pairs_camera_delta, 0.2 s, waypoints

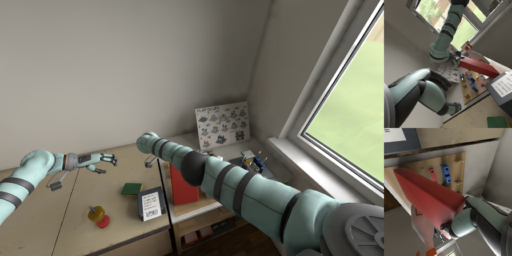R -40 171 685, 84 54 -2, -2 7 100, 0, tips 11 31 103, 16 43 104, 2 42 102. L -347 165 604, 35 58 74, -78 61 -11, 39, tips 13 -13 104, 18 -65 105, 3 -65 105. Base. Head -22 36. Camera 1487, 2 -79 -62

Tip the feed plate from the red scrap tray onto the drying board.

R: position x=+11 y=+11 z=-9 rotation rx=-1.1 ry=+1.5 rz=-0.3 thumb thumb_x=+2 thumb_y=+29 thumb_z=-16 index index_x=+1 index_y=-15 index_z=-7 middle middle_x=+2 middle_y=-8 middle_z=-5 | L: position x=+0 y=+0 z=+0 grip=-1 thumb thumb_x=+0 thumb_y=+0 thumb_z=+0 index index_x=+0 index_y=+0 index_z=+0 middle middle_x=+0 middle_y=+0 middle_z=+0 | base forward=+0 left=+0 turn_left=+0.0 | head pan=+0.2 tilt=+0.1
